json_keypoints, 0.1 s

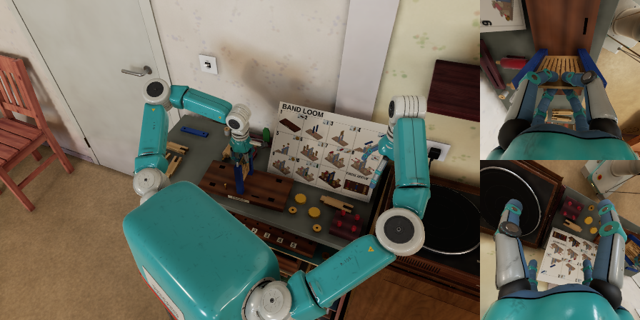R 525 -247 359, 0 0 -100, 1 100 0, 126, tips 0 -73 123, 72 0 123, 0 72 123, -72 0 123. L 403 229 165, 4 5 -100, -37 -93 -6, 12, tips 0 13 122, 13 0 122, 0 -12 122, -12 0 122. Base. Camera -191 -486 1125, 44 54 -72, 72 -69 -8
{"right": {"points": [524.3, -247.7, 478.6, 524.3, -320.5, 358.5, 525.1, -174.4, 358.7], "thumb": [0.0, -72.6, 123.2], "index": [72.4, 0.0, 123.3], "middle": [0.0, 72.4, 123.3], "ring": [-72.4, 0.0, 123.3]}, "left": {"points": [397.9, 223.3, 285.1, 397.0, 214.5, 164.4, 408.7, 244.2, 166.3], "thumb": [0.0, 12.9, 121.7], "index": [12.8, 0.0, 122.0], "middle": [0.0, -12.5, 121.7], "ring": [-12.2, 0.0, 122.0]}, "base": [0.0, 0.0, 0.000]}

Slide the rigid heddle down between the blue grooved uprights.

{"right": {"points": [524.3, -247.6, 478.6, 524.2, -320.5, 358.5, 525.0, -174.4, 358.8], "thumb": [0.0, -72.5, 123.2]}, "left": {"points": [397.8, 223.1, 285.2, 393.4, 205.5, 163.9, 412.0, 252.8, 167.0], "thumb": [0.0, 22.9, 122.7], "index": [22.8, 0.0, 123.0], "middle": [0.0, -22.5, 122.7], "ring": [-23.2, 0.0, 123.0]}}
